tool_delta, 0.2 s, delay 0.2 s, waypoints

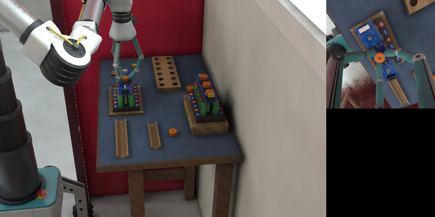R -131 706 1283, 0 100 1, 63 1 -77, 21, tips 0 -17 199, 12 7 199, -19 8 199. Camera 804, 0 55 84, 100 1 0

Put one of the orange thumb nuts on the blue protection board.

R498499500499500382506t500498500i501501500m499501500
